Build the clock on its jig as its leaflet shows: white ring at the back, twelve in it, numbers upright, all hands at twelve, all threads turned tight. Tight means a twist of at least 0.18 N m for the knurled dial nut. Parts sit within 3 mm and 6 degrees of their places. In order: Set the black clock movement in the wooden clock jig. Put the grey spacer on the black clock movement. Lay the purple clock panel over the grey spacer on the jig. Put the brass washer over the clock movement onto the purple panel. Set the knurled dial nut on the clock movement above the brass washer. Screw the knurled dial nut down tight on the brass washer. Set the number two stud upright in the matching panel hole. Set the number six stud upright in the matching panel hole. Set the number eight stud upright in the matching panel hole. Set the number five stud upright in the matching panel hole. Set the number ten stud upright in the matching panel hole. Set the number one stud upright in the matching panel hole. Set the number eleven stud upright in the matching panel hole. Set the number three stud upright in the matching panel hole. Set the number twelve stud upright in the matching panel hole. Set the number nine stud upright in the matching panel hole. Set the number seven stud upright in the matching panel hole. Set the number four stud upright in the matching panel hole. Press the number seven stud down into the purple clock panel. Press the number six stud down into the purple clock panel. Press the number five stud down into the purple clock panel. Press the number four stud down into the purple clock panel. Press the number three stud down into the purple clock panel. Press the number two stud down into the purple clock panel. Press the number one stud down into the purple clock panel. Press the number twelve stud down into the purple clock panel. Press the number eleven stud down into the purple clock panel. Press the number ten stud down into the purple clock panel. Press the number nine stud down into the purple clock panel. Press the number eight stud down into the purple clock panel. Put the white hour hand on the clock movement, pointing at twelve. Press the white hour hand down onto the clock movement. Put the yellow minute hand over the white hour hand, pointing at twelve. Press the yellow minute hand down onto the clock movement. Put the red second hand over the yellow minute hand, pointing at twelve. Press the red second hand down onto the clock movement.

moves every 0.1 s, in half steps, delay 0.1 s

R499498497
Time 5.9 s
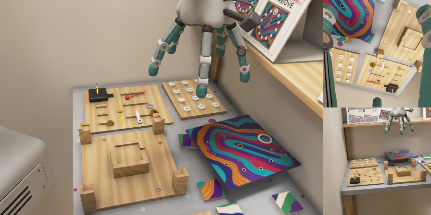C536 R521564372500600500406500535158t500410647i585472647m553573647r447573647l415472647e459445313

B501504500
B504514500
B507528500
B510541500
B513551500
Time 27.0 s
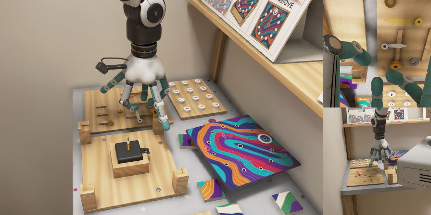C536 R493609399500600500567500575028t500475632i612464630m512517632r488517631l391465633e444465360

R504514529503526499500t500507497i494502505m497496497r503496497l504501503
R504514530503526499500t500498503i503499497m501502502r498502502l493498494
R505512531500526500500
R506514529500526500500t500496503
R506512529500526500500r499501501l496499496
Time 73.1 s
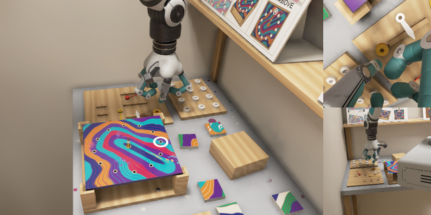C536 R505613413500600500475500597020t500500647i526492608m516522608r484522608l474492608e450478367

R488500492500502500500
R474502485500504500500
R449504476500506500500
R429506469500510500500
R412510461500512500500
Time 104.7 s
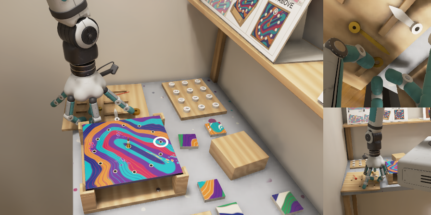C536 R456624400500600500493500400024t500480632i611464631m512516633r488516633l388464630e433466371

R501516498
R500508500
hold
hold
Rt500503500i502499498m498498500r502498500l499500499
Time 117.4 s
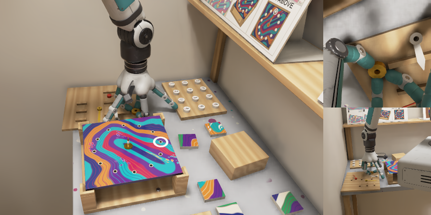C536 R487627413500600500452500588022t500481632i612463629m512516632r489515632l388464630e446480373

Ri494502505r501499499l506502505
Ri494502505l506502505
Ri494502505l506502505
Ri494502504l506502504
Ri494502504l503501502
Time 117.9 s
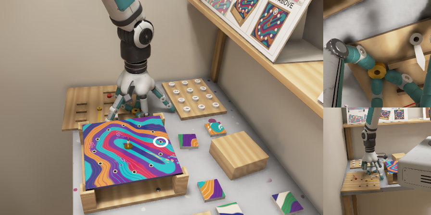C536 R487627413500600500452500588021t500482632i603467637m511516632r489515632l397467638e446480373

R499500497i493502504m499497499l502500501
R499492497t500502499l503501502
R499484497i499500501m499498499l502500501
R498472499t500501500i502499499m500498499r501500500l500500499
R498462499t500501499i505498497l497499498
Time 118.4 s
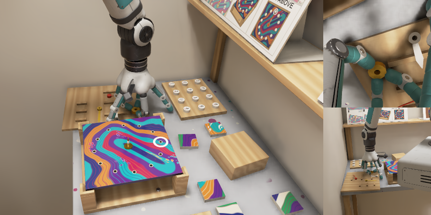C536 R487625413500600500452500588022t500481632i597468641m511516633r489515632l402468641e446479373

R499438497500498500500i505498497r500499500l496499497
R500416491500494500500i505499497l496499497
R500412462500474500500
R497426430500452500500i502500498m499499499l497499498
R498450406500434500500
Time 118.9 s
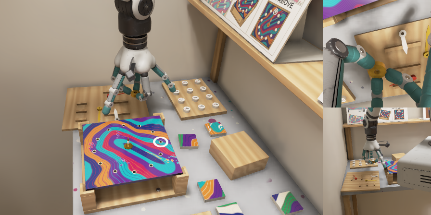C536 R487607408500600500440500580022t500481632i603467637m512516633r489515633l397467637e440467365

R497470393500422500500
R499480389497416501500
R497480388497416501500
R497482393500420500500
R497486399500426500500
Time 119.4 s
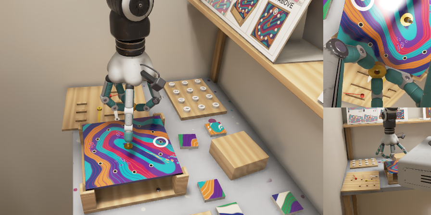C536 R487599380500600501402500520022t500481632i604467636m512516633r489515633l395466636e436455349

R498502420498440499500
R499516442498456499500
R499524469498476499500
R500526487498490499500
R497518496
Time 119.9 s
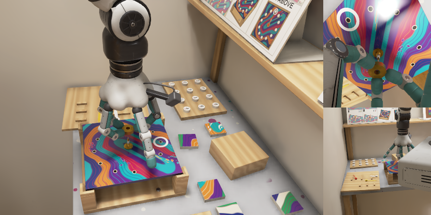C536 R487602364500600500402500479022t500481632i604467636m512516633r489515633l395466636e436453341

R498504499500500500500
R498498499
hold
hold
R498506499
R498512499
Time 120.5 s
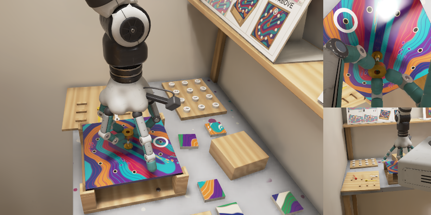C536 R487604364500600500402500478022t500481632i604467636m512516633r489515633l395466636e438454341

R498516499
R498516499
R499518497
R501518498
R500514500
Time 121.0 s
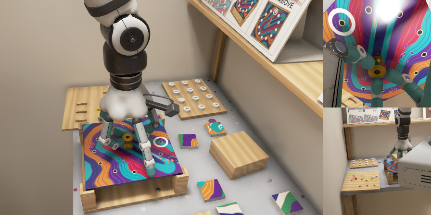C536 R486608363500600500402500479022t500481632i604467636m512516633r489515633l395466636e441457343

R498512499
hold
hold
hold
hold
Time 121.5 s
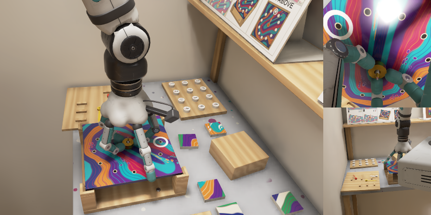C536 R487611363500600500402500479022t500481632i604467636m512516633r489515633l395466636e443458344

R498500499500526500500
R498500499500554500500
R498498499500578500500
R498498499500596500500
R500498500500604500500
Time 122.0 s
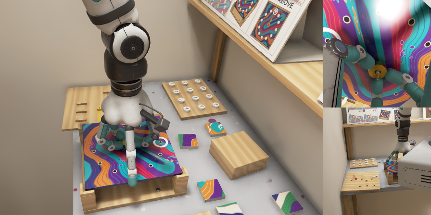C536 R487611364500600500403500523022t500481632i604467636m512516633r489515633l395466636e443458344

R500500500500606500500
R498500499500606500500
R498498499500606500500
R498498499500606500500
R498498499500606500500
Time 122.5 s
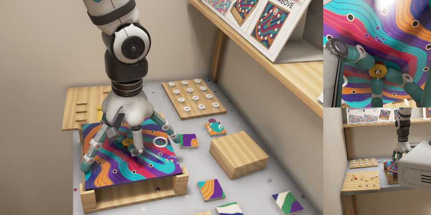C536 R487611364500600500465500594022t500481632i604467636m512516633r489515633l395466636e443458344

R498498499500606500500
R497498501500606500500t500502500
R497498501500606500500
R500500500500606500500
R500500500500606500500
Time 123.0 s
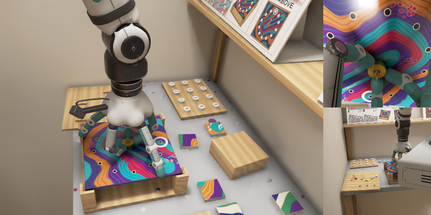C536 R487611364500600500559500581022t500480633i604467636m511515632r489515633l395466636e443458344

R500498500500606500500
R500498500500606500500m499500500
R501498498500606500500r501499499
R499498497500606500500
R498498499500606500500t500502498
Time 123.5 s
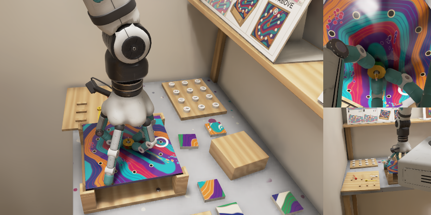C536 R487611363500600500600500495022t500481633i604467636m512515632r489515633l395466636e444459344

R498498499500606500500
R498498499500604500500
R499498497500604500500
R497498496500606500500
R496498498500606500500
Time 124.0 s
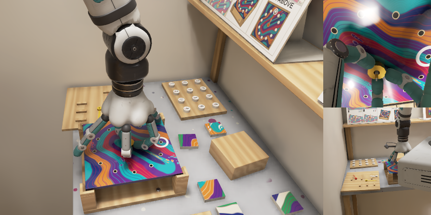C536 R487611363500600500551500414022t500481633i604467636m512515633r489516633l395466636e444459344

R498498499500606500500
R498498499500606500500
R498498499500606500500
R497498501498606499500
R497498501498594499500t500501500m498499499r500498499
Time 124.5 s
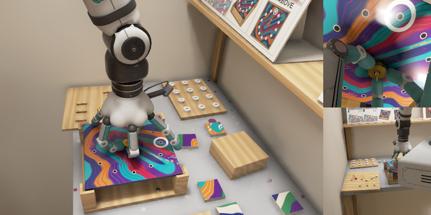C536 R487611363499600500456500410022t500481632i604467636m512516633r489516633l395466636e444458344

R497498501500578500500
R498498499501550498500
hold
R498500499500504500500
hold
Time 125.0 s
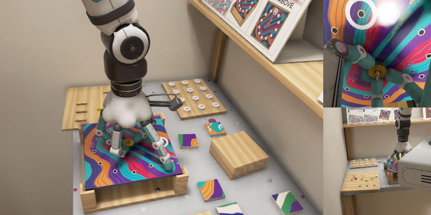C536 R487611363500600500419500441023t500481633i604467636m512516633r489516633l395466636e443458344

Rt500501499m498498498r500499499
R498498499m499499500r500499500
Rt500499500m501500500r500501500
Rm501501500
Rt500499500r499501500
Rt500499500m501501500r499501500
Rt500498500m501502500r498502500
Rt500494500i502499499m503505500r496505500l499500499
Rt500492500i505498496m505507500r495507500l495498496
Rt500493500i506498495l494498495
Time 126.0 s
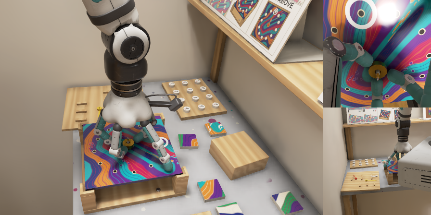C536 R487611363500600500419500441032t500476633i606466635m515520633r486519633l395466635e443458344

Ri505498495m502503500r497504500l494498495
Ri504499497
Ri503499498
hold
Rl499500499
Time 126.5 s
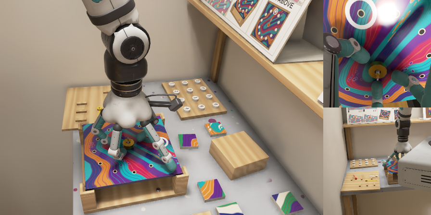C536 R487611363500600500419500441044t500470633i613463629m518524633r482524633l388464630e443458344

R498494499
R500486500
R500482500
R499482497
R499488497
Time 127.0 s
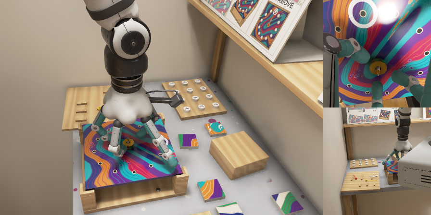C536 R487609364500600500419500441044t500470633i613464629m518524633r482524633l387464629e442457343

R498494499
hold
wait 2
Rt500496503i498500502m502503503r498503504l502500502
Rt500481512i491503508m511516512r489515513l509503508
Rt500462515i481506513m524533515r476533515l519506513
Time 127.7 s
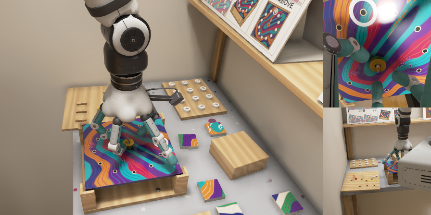C536 R487608364500600500419500441049t500467635i612464630m519526635r481526635l388464630e441456343

Rt500451509i477508514m529540509r471540509l523508514
Rt500462502i482506510m524533502r476533501l518506510
Rt500478497
Rt500491498m505507498
hold
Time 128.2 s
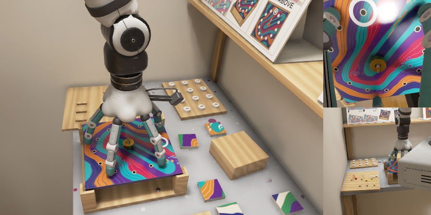C536 R487608364500600500419500441158t500412647i587472646m552572647r448572647l413472646e441456343

hold
R499498497500484500500t500506500i498501500m500499500r501499500l502501500
R499498497500466500500t500510500i494502500m497496500r503496500l505502500
R500498500500450500500t500512500i492502500m495494500r505493500l508502500
R500498500500440500500t500509500i491503500m494492500r506492500l509503500
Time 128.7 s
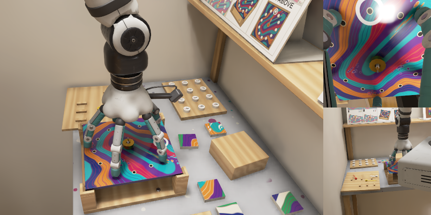C536 R487608363500600500430500428153t500418647i581474647m550569647r450570647l418474647e441456343

R498498499500434500500t500506500i491503500m494492500r506492500l510503500
R498498499500432500500t500505500i490503500m494492500r506492500l510503500
R498500499500432500500t500504500i490503500m494492500r506492500l510503500
R499500497500434500500t500505500i490503500m494491500r506492500l510503500
R499498497500434500500t500506500i490503500m494491500r506492500l511503500
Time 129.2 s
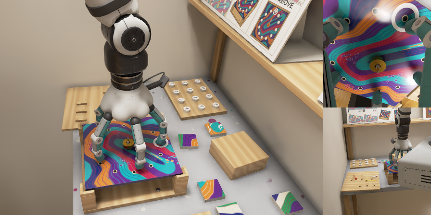C536 R487608364500600500485500401125t500428647i566478647m541557647r459557647l434478647e441456343

R498498499502432501500t500507500i490503500m494491500r506492500l511504500
R498498499502432501500t500507500i490503500m494491500r506491500l511504500
R499498497500434500500t500508500i490504500m493491500r506491500l511504500
R501498498501434498500t500508500i489504500m493491500r506491500l511503500
R498500499500432500500t500508500i489504500m493491500r507491500l511503500
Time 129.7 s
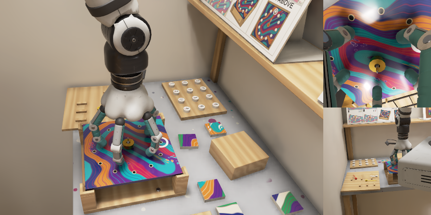C536 R487608363500600500546500411096t500440647i551483647m531543647r468544647l450484647e441456343

R498500499500432500500t500508500i489503500m493491500r507491500l511503500
R498498499500432500500t500509499i489503499m493490499r507490499l511504499
R498498499500434500500t500510499i489504499m493490499r507490499l511504499
R498498499500434500500t500511500i489504500m493490500r507490500l511504500
R500498500500432500500t500511500i489504500m493491500r507491500l511504500
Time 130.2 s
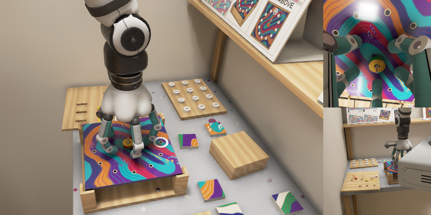C536 R487608363500600500589500455063t500454646i535489647m521529646r478530647l466489646e441456343

R501498498500432500500t500511500i489504500m494491500r507491500l510503500
R499500497500432500500t500511500i494502500m497496500r503495500l505501500
R498500499500432500500t500511500i495501500m497496500r503495500l504501500
R498498499500432500500t500511500
R498498499500434500500t500502499i493502498m496494498r505494498l507502498
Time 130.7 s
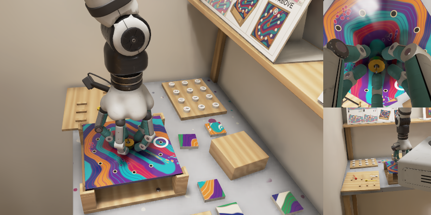C536 R487608363500600500598500518035t500472647i523492647m514520647r485520647l477492647e441456343

R498498499500434500500t500501500i499500500m500499500r501499500l501501500
R498498499500432500500t500502500
R498498499500432500500t500505499i496502498m497497498r502496498l504501498
R499498497500432500500t500501500i501500500m501501500r499501500l499499500
R499498497500432500500t500499500i499501500m499499500r501499500l501500500
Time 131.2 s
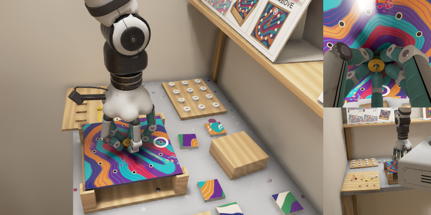C536 R487608363500600500569500572025t500477646i519494646m512516646r488516646l480493646e441456343

R500498500500432500500t500500501i503499501m502503501r498503501l497500501
R498500499500434500500l498500501
R498500499500434500500
R498498499500432500500
R500498500500432500500
